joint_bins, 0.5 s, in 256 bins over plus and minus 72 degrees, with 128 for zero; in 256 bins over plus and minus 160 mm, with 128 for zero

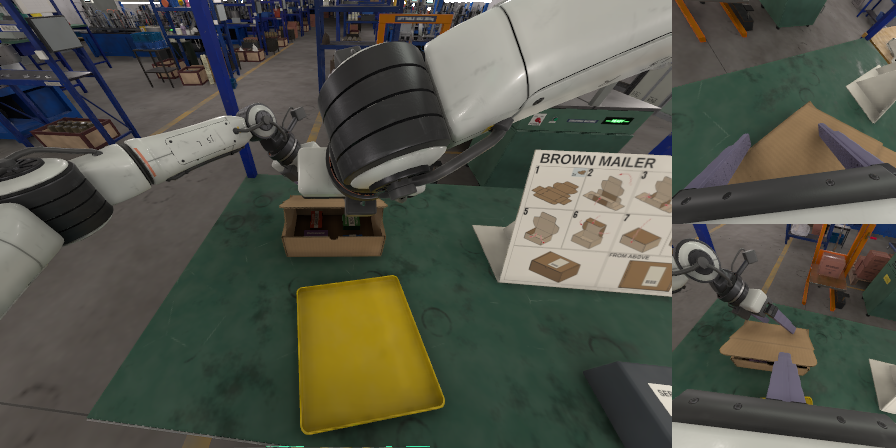R joints 134 15 -110 122 -100 73 108, 458 -25 241, 68 0 -73, 1 -100 1, 0. L joints 86 20 -87 60 -72 58 6, 641 6 106, 19 -58 -79, -49 -76 43, 124. Torso joints 334. Base. Head 0 46. Camera 151 0 484, 70 0 -72, 0 -100 0

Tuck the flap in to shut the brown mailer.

123 107 133 111 135 129 130 0 128 128 128 128 128 128 128 248 127 128 128 128 128 128
